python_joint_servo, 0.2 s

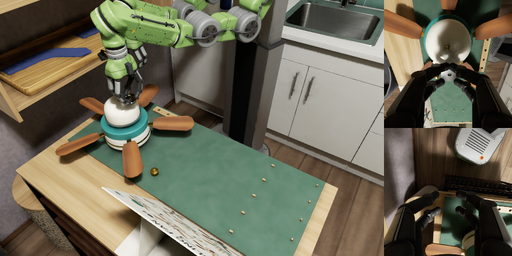R joints -6 -23 82 59 108 161 -2, 463 -156 138, 0 0 -100, -45 89 0, 31, tips 18 -24 146, 18 23 146, -18 23 146, -18 -23 146. L joints -4 35 52 29 111 157 132, 637 156 235, 0 1 -100, -96 -27 0, 0, tips 19 9 144, 18 -4 145, -18 -14 146, -18 20 147. Torso joints 749. Base. Camera 888 878 786, -41 -59 -69, -81 59 -3
right.servo_j([-0.110, -0.410, 1.427, 1.029, 1.892, 2.812, -0.037])
right.gripper.move(0.031)
right.move_thumb(0.018, -0.024, 0.146)
right.move_index(0.018, 0.023, 0.146)
right.move_middle(-0.018, 0.023, 0.146)
right.move_ring(-0.018, -0.023, 0.146)
left.servo_j([-0.078, 0.612, 0.911, 0.506, 1.942, 2.746, 2.299])
left.gripper.move(0.000)
left.move_thumb(0.019, 0.009, 0.144)
left.move_index(0.018, -0.004, 0.145)
left.move_middle(-0.018, -0.014, 0.146)
left.move_ring(-0.018, 0.020, 0.147)
torso.move(0.749)
base.move(0.000, 0.000, 0.000)

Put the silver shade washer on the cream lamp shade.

right.servo_j([-0.110, -0.411, 1.428, 1.029, 1.892, 2.812, -0.037])
left.servo_j([-0.088, 0.631, 0.901, 0.503, 1.940, 2.750, 2.306])
left.move_thumb(0.019, 0.008, 0.144)
left.move_index(0.018, 0.003, 0.142)
left.move_middle(-0.018, -0.007, 0.143)
left.move_ring(-0.018, 0.008, 0.143)
